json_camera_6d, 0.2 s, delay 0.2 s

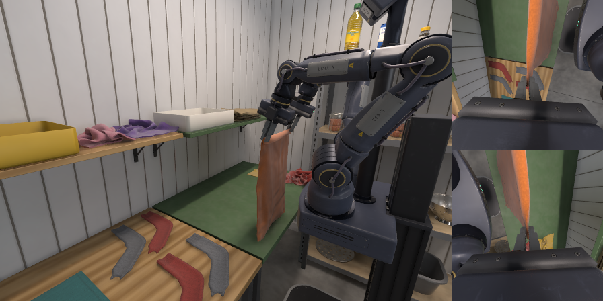R 287 -100 961, -28 85 44, -76 -47 44, 5. L 139 -46 759, -28 85 44, 77 47 -44, 5. Base. Camera 585, 1 -96 -27
{"right": {"position": [0.287, -0.100, 0.961], "rotation": [-0.582, 0.212, -0.785, -0.764, -0.474, 0.438], "gripper": 0.005}, "left": {"position": [0.139, -0.046, 0.759], "rotation": [0.581, -0.217, 0.785, 0.765, 0.473, -0.436], "gripper": 0.005}, "base": [0.000, 0.000, 0.000]}

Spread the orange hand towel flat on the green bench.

{"right": {"position": [0.288, -0.106, 0.959], "rotation": [-0.579, 0.215, -0.786, -0.765, -0.478, 0.432], "gripper": 0.007}, "left": {"position": [0.140, -0.052, 0.757], "rotation": [0.577, -0.213, 0.789, 0.766, 0.477, -0.432], "gripper": 0.007}, "base": [0.000, 0.000, 0.000]}
